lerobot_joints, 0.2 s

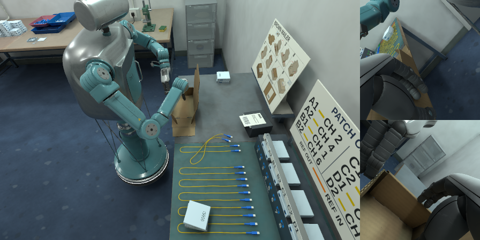R joints 43 19 -54 106 59 -61 -29, 412 57 868, 12 24 -96, 6 97 25, 80, tips 15 -1 124, 21 94 126, 4 94 125. L joints 28 53 -51 139 55 -59 -24, 304 104 855, 18 -6 -98, -5 100 -7, 26, tips 15 -27 125, 21 -67 126, 4 -67 125. Torso joints 292. Base. Camera 456 -878 1621, -7 68 -73, 100 2 -7
{"right_j1.pos": 42.7, "right_j2.pos": 19.3, "right_j3.pos": -53.8, "right_j4.pos": 106.3, "right_j5.pos": 58.5, "right_j6.pos": -60.5, "right_j7.pos": -28.8, "right_grip.pos": 83, "right_thumb_x.pos": 15.3, "right_thumb_y.pos": -1.0, "right_thumb_z.pos": 124.1, "right_index_x.pos": 21.2, "right_index_y.pos": 93.6, "right_index_z.pos": 125.8, "right_middle_x.pos": 4.2, "right_middle_y.pos": 94.1, "right_middle_z.pos": 125.2, "left_j1.pos": 27.9, "left_j2.pos": 53.3, "left_j3.pos": -50.8, "left_j4.pos": 138.8, "left_j5.pos": 55.1, "left_j6.pos": -58.6, "left_j7.pos": -24.1, "left_grip.pos": 27, "left_thumb_x.pos": 15.0, "left_thumb_y.pos": -26.5, "left_thumb_z.pos": 124.6, "left_index_x.pos": 21.4, "left_index_y.pos": -67.4, "left_index_z.pos": 125.6, "left_middle_x.pos": 4.2, "left_middle_y.pos": -67.5, "left_middle_z.pos": 125.2, "t1.pos": 291.6, "forward.pos": 0.0, "left.pos": 0.0, "turn_left.pos": 0.0}

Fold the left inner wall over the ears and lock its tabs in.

{"right_j1.pos": 43.2, "right_j2.pos": 18.7, "right_j3.pos": -55.1, "right_j4.pos": 104.4, "right_j5.pos": 57.3, "right_j6.pos": -62.4, "right_j7.pos": -28.2, "right_grip.pos": 68, "right_thumb_x.pos": 15.3, "right_thumb_y.pos": -1.6, "right_thumb_z.pos": 123.9, "right_index_x.pos": 21.2, "right_index_y.pos": 93.0, "right_index_z.pos": 126.3, "right_middle_x.pos": 5.2, "right_middle_y.pos": 80.9, "right_middle_z.pos": 126.3, "left_j1.pos": 28.4, "left_j2.pos": 53.3, "left_j3.pos": -50.7, "left_j4.pos": 138.2, "left_j5.pos": 55.7, "left_j6.pos": -58.6, "left_j7.pos": -24.5, "left_grip.pos": 27, "left_thumb_x.pos": 15.3, "left_thumb_y.pos": -26.1, "left_thumb_z.pos": 124.6, "left_index_x.pos": 21.4, "left_index_y.pos": -66.5, "left_index_z.pos": 125.6, "left_middle_x.pos": 4.1, "left_middle_y.pos": -67.6, "left_middle_z.pos": 125.2, "t1.pos": 291.0, "forward.pos": 0.2, "left.pos": 0.0, "turn_left.pos": 0.0}
